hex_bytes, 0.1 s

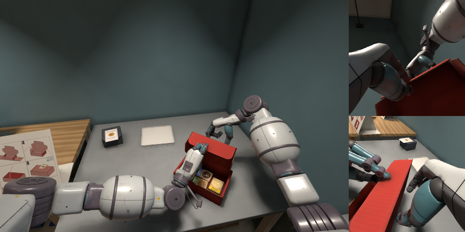R 208 563 589, -18 94 -29, -85 0 53, 38, tips 21 18 154, 21 98 155, 9 54 93. L 139 548 534, 52 24 82, -13 97 -20, 0, tips 21 -46 153, 23 -76 156, 9 -56 79. Base. Head 5 34. Camera 755, 0 56 83, 100 0 0

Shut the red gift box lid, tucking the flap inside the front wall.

82F808819800800800AE68008008008008008008008008007FE8467E5800800800E8780082580C7FE7C87FF800819835800800800800800
